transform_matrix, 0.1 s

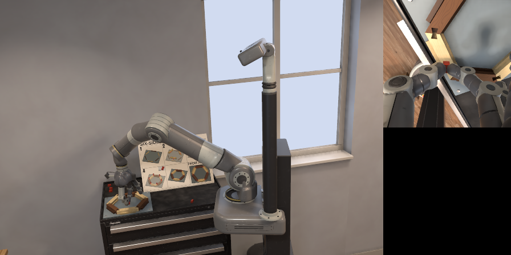R 644 -197 79, -1 -3 -100, -15 -99 3, 1, tips 0 -14 175, 30 103 173, 0 10 178, -30 97 175. Base. Camera 15 1476 1007, 15 -94 -30, -99 -13 -7
matrix: 0.988 -0.152 -0.011 0.644 -0.152 -0.988 -0.030 -0.197 -0.006 0.031 -0.999 0.079; gripper: 0.001; thumb: 0.000 -0.014 0.175; index: 0.030 0.103 0.173; middle: 0.000 0.010 0.178; ring: -0.030 0.097 0.175
base: 0.000 0.000 0.000

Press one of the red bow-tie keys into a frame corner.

matrix: 0.980 -0.199 -0.004 0.678 -0.199 -0.980 -0.027 -0.183 0.001 0.027 -1.000 0.075; gripper: 0.000; thumb: 0.000 -0.008 0.173; index: 0.030 0.100 0.174; middle: 0.000 -0.001 0.173; ring: -0.030 0.095 0.176
